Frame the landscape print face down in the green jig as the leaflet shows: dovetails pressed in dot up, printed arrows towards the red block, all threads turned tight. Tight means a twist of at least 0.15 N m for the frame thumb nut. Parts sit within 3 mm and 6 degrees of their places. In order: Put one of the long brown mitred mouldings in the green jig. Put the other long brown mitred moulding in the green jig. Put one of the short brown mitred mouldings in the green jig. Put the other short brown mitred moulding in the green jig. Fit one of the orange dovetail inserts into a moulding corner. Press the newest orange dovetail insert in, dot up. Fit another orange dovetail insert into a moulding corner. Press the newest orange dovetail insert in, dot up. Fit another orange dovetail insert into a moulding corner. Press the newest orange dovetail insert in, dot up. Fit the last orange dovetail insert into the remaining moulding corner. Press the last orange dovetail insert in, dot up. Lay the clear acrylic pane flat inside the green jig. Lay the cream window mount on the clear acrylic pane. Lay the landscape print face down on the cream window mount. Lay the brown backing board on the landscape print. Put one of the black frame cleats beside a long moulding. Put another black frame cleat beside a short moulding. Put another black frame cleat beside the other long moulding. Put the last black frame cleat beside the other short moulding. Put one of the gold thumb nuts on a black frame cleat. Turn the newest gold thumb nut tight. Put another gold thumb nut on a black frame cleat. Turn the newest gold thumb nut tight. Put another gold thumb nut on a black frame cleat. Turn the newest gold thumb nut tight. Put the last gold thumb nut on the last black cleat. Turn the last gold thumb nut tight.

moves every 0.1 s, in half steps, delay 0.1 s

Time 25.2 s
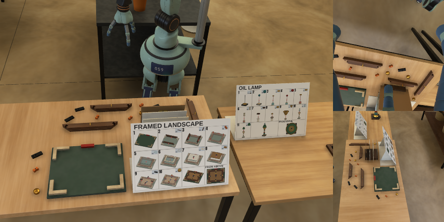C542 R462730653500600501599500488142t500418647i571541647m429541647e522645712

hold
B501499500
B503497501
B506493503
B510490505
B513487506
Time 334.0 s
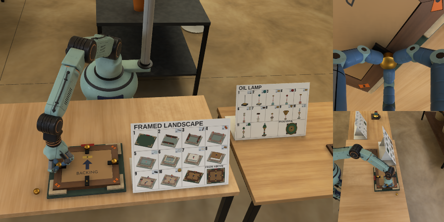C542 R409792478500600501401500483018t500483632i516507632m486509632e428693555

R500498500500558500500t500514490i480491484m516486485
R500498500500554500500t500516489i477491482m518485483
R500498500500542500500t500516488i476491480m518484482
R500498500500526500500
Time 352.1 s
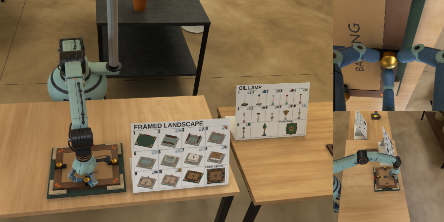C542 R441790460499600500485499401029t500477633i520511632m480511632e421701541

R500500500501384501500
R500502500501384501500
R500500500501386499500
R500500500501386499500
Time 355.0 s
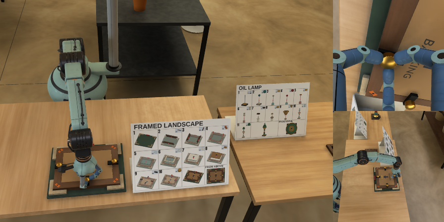C542 R442791460500600501508499600019t500483632i515508631m485509632e421702540

R500498500500582500500
R500498500500602500500t500504497i494498496m505496496
R500498500500608500500t500505497m506495496
R500498500500608500500
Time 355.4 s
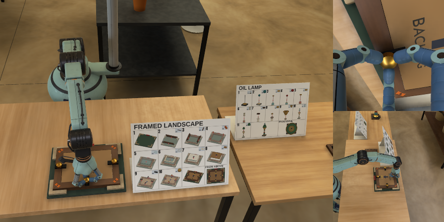C542 R442791460500600500567500574019t500482632i516508632m485509632e421702540

R500498500500606500500
R500498500500608500500i493497496
R500498500500608500500
R500498500500608500500
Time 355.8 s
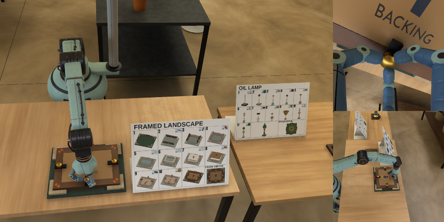C542 R442791460500600500600500502019t500482632i516508631m485509632e421701540

R500498500500608500500
R500498500501608499500
R500500500501608499500
R500500500500610500500
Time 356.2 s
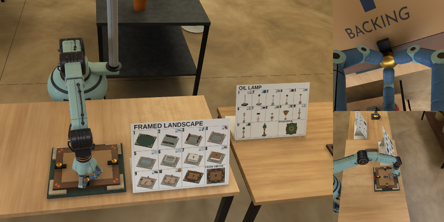C542 R442791460500600501570500429019t500482632i516508631m485509632e421702540

R500498500500610500500
R500498500500608500500
R500498500500608500500
R500498500500608500500
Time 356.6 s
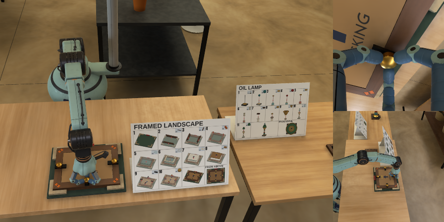C542 R442791460500600501495501400019t500482632i515508631m485509632e421702540

R500500500500608500500
R500500500500608500500i494498497m505495496
R500498500500608500500
R500498500500610500500
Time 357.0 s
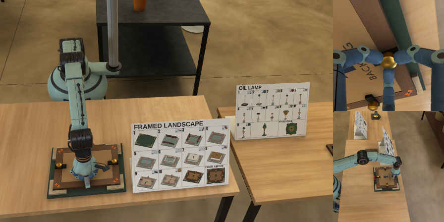C542 R442791460500600501423500436019t500482632i515508631m485509632e421702540

R500500500500608500500
R500500500500608500500
R500498500500608500500
R500498500500608500500
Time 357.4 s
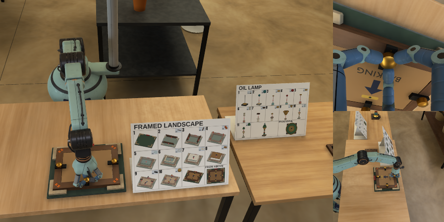C542 R442791460500600501401500513019t500482632i515509631m485509632e421702540

R500500500500608500500
R500500500500598500500t500503498i497499498m503497498
R500498500500576500500t500499500i499500500m501500500
Rt500498500i502501500m498501500
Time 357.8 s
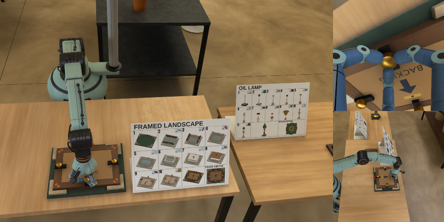C542 R442791460500600501436499577020t500482632i516509632m484509632e421702540

R500500500499486501500t500496500i503502500m497502500
R500500500500440500500
R500500500500406500500
R500502500500388500500m499500500
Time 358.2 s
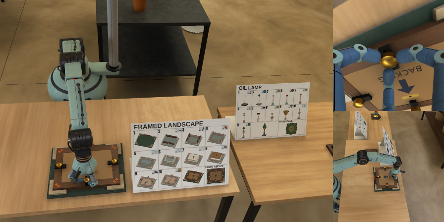C542 R442791460500600501422500563027t500478632i518510632m482511632e421702540

R500500500500384500500m499500500
R500500500500384500500i501501500
R500500500500384500500t500499501i501501501
R500500500500384500500
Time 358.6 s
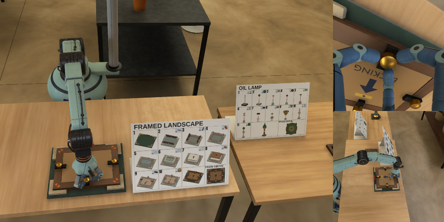C542 R442791460500600500402500480028t500478632i519511632m481511632e421702540

R500500500500384500500
R500500500500384500500
R500500500500384500500
R500500500500384500500
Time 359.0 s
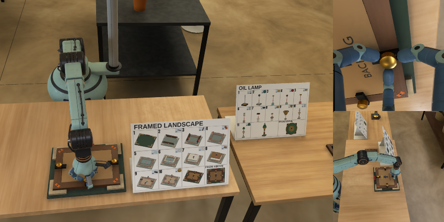C542 R442791460500600500453500412029t500477633i520512633m481511632e421702540

R500500500500384500500
R500500500500386500500
R500500500500384500500
R500500500500384500500
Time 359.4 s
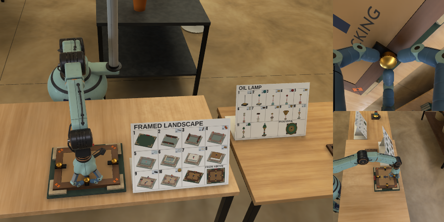C542 R442791460500600500538500408029t500477633i520512633m481511632e421702540

R500500500500384500500
R500500500501386501500
R500500500500386500500
R500500500500384500500
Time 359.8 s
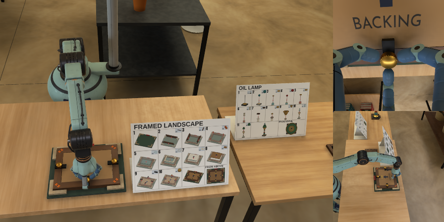C542 R442791460500600501596500471029t500477633i520512633m481511632e421702540

R500500500500384500500
R500500500500384500500
R500500500500384500500
R500500500500384500500
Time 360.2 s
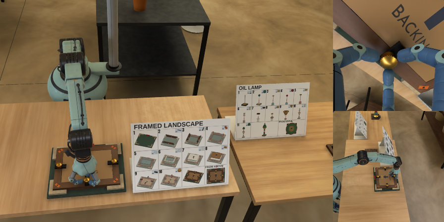C542 R442791460500600501584500555029t500477633i520512633m481511632e421702540

R500500500500384500500
R500500500500398500500t500506500i496497500m504498500
R500500500499422499500
R501500501499450499500i496497500
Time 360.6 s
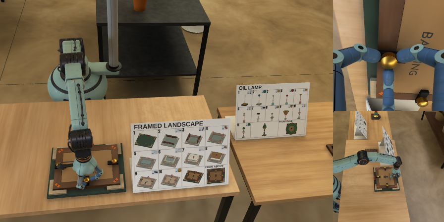C542 R442791460500600501519499598025t500480633i518510633m482510632e421702540

R500500500500478500500t500503497i495497496m505497497
R500500500t500508494i489493491m511494492
Rt500510492i486492488m514492489
Rt500509494i488493491m512493491
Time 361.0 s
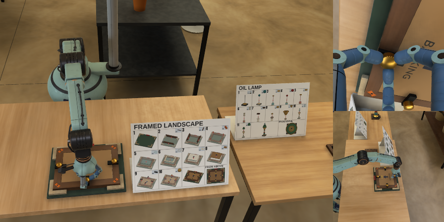C542 R442791460500600501503499600019t500483632i515509631m485509631e421702540

R500498500499508501500t500508495i489493493m511494493
R500498500499524501500i490494493
R500498500500552500500t500507496i490494494m510494494
R500498500500584500500t500506496i490495494m509494494
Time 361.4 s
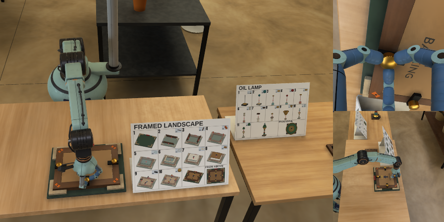C542 R442791460499600500517500599019t500483632i515509631m485509631e421702540

R500498500500602500500i491495494m508495494
R500498500500608500500t500505496i492495495m507495495
R500498500500606500500i492496495
R500498500500608500500t500505497m507495496
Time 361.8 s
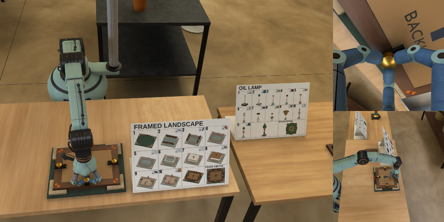C542 R442791460499600501580500560019t500483632i516508631m485509631e421702540

R500498500500610500500
R500498500500608500500
R500498500500608500500
R500498500500608500500
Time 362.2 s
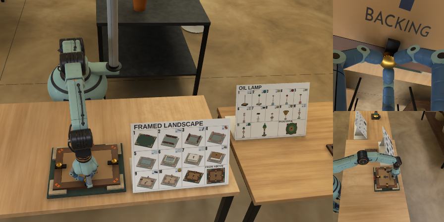C542 R442791460500600501598501482019t500482632i516508631m485508631e421702540

R500500500500608500500
R500500500500608500500i493496496m506496496
R500498500500606500500
R500498500500608500500
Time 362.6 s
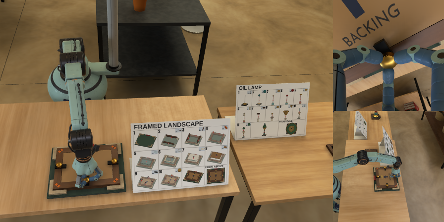C542 R442791460500600501554501416019t500482632i516508631m485508631e421702540

R500500500500608500500i493497496
R500500500500608500500
R500500500500610500500
R500500500500608500500
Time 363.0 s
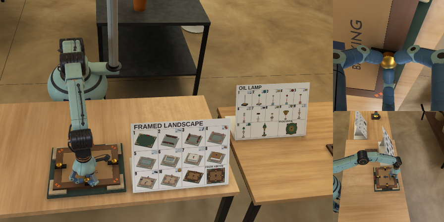C542 R442791460500600501475501403019t500482632i516508632m485508631e421702540

R500498500500610500500
R500498500500610500500
R500500500500608500500
R500500500500608500500
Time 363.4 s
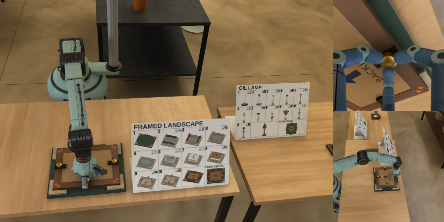C542 R442791460500600501412500453019t500482632i515508632m485508631e421702540

R500500500500610500500
R500500500499608501500
R500500500499608501500
R500500500500608500500
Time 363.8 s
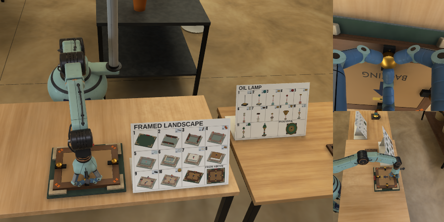C542 R442791460499600500406499533019t500482632i515508632m485509631e421702540

R500500500500596500500t500502498i497498498m503497498
R500500500500576500500t500499500i499500500m501500500
Rt500498500i502501500m498501500
R500500500500486500500t500496500i503502500m497502500
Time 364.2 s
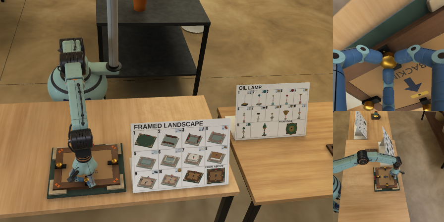C542 R442791460500600501444499583021t500481632i516509632m484509632e421702540

R500500500500440500500
R500500500500406500500t500498500
R500500500500388500500m499501500
R500500500500386500500m499501501
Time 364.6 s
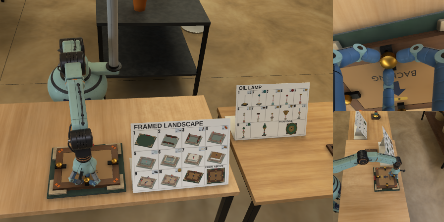C542 R442791460500600500410500545027t500478632i519510632m482511632e421702540

R500500500500384500500i501501501
R500500500500384500500
R500500500500384500500m499500500
R500500500500384500500
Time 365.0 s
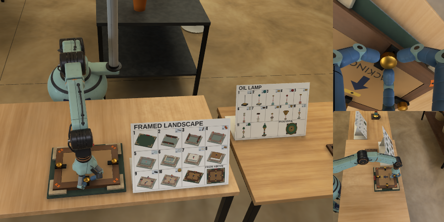C542 R442791460500600500409500459029t500478632i520511633m481511633e421702540

R500500500500384500500
R500500500500384500500t500500501
R500500500500384500500
R500500500501384501500
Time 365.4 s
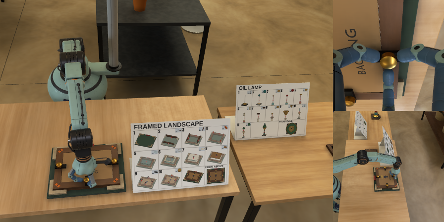C542 R442791460500600500474500404029t500478633i520511633m480511632e421702540

R500500500501386501500
R500500500500386500500
R500500500500384500500
R500500500500384500500
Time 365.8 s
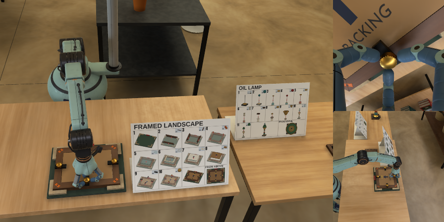C542 R442791460500600500557500418029t500478633i520511633m480511632e421702540

R500500500500384500500
R500500500500384500500
R500500500500384500500
R500500500500384500500
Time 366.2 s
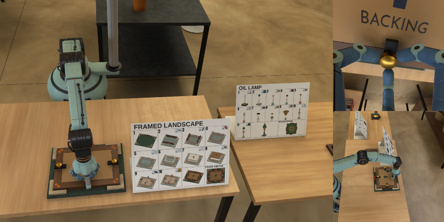C542 R442791460500600500600500492029t500478633i520511633m480511632e421702540

R500500500500384500500
R500500500500384500500
R500500500500384500500
R500500500499384501500
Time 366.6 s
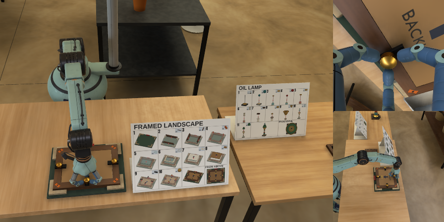C542 R442791460500600501569499572029t500478633i520511633m480511632e421702540

R500500500499398501500t500505500i496498500m504498500
R500500500500422500500
R500500500500450500500i496498500m504498500
R500500500500478500500t500501498i498499498m502499498
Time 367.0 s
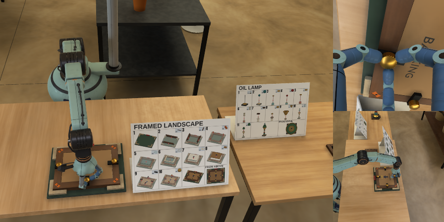C542 R442791460500600501508500600022t500481633i517510633m483510633e421702540

Rt500505496i493496495m507496495
Rt500509494i488493491m512493491
Rt500506497i492495495m508496495
R500498500500510500500t500505497
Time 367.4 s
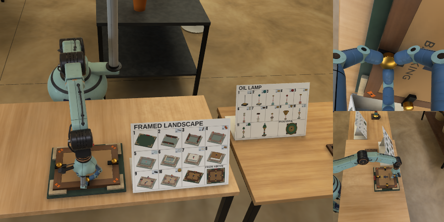C542 R442791460500600501503499600019t500483632i515509631m485509631e421702540

R500498500500526500500t500504497i494496496
R500498500500552500500m506497496
R500498500500582500500i494497496
R500498500500602500500m505496496
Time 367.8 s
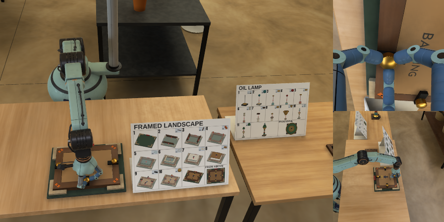C542 R442791460500600501532500595019t500482631i515508631m485509631e421702540

R500500500500608500500t500505497i492496495m506495495
R500500500500608500500t500506497i491495494m507494495
R500498500500608500500m508494495
R500498500500608500500
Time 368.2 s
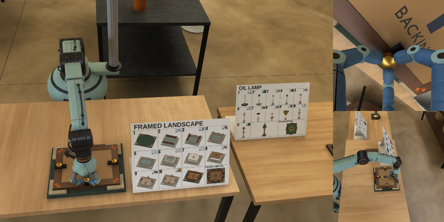C542 R442791460500600500591500542019t500482631i515508631m485509631e421702540

R500498500500608500500
R500498500500608500500
R500500500500608500500
R500500500500608500500i492496495m507495496
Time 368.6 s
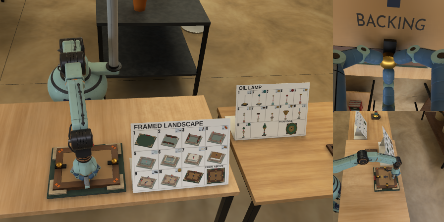C542 R442791460499600500593501462019t500482632i515508631m485509631e421702540

R500498500500610500500
R500498500500608500500
R500500500500608500500
R500500500500608500500t500505497i493497495m506495495
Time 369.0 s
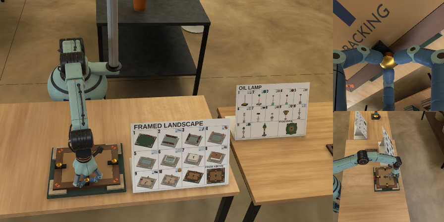C542 R442791460499600501536501407019t500482632i515508631m485509631e421702540

R500500500499608499500
R500500500499608499500i493497496
R500498500500610500500
R500498500500608500500
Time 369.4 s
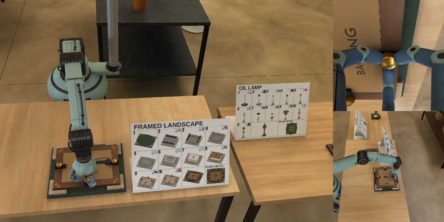C542 R442791460500600500456500410019t500482632i515508631m485508631e421702540

R500500500500608500500i492496495m507495495
R500500500500610500500
R500500500500608500500
R500500500500608500500
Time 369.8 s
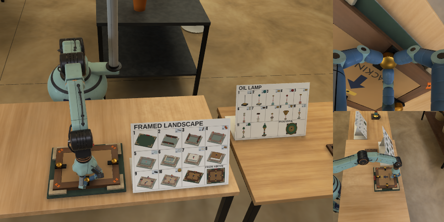C542 R442791460499600501404500472019t500482632i515509631m485508631e421702540

R500500500500608500500
R500500500500608500500
R500498500499608501500
R500500500499596501500t500503498i496498498m504497498
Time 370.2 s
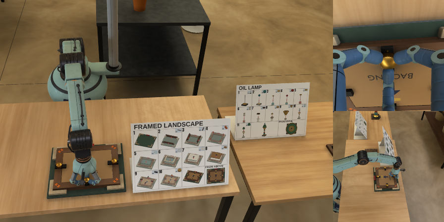C542 R442791460500600501414499552019t500482632i515508631m485508631e421702540

R500500500500576500500t500501500i499500500m501500500
R500500500500536500500t500498500i502501500m498501500
R500500500500486500500t500496500i503502500m497501500
R500500500500440500500
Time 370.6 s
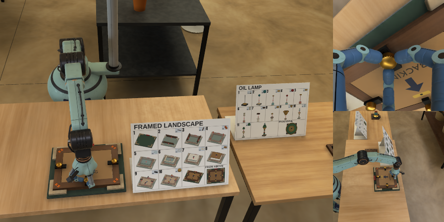C542 R442791460500600501442499582022t500481632i516509632m483510632e421702540

R500500500500406500500
R500500500500390500500m499501500
R500500500500386500500i501501500
R500500500500384500500i501501501m499501501
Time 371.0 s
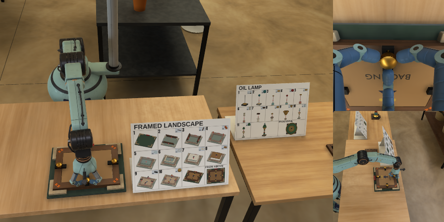C542 R442791460500600501403499524027t500478632i518511632m481510632e421702540

R500500500500382500500t500499501
R500500500500384500500
R500500500500384500500i501500500
R500500500500384500500
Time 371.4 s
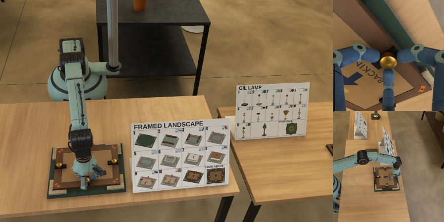C542 R442791460500600500420500440029t500477633i519511633m481511632e421702540

R500500500500384500500
R500500500500386500500
R500500500501384501500
R500500500501384501500
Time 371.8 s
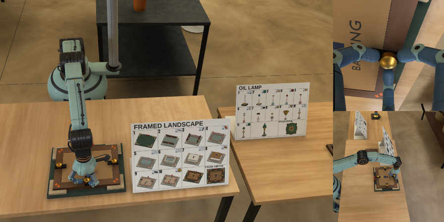C542 R442791460500600500495500400029t500477633i520511632m481511632e421702540

R500502500500384500500
R500500500500384500500
R500500500500384500500
R500500500500384500500
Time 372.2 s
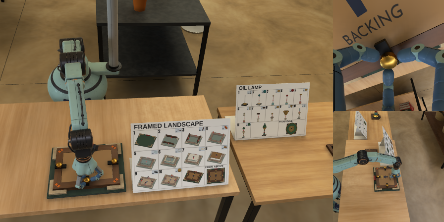C542 R442791460500600500574500433029t500477633i520511632m481511632e421702540

R500500500500384500500
R500500500500386500500
R500500500501384501500
R500500500500384500500
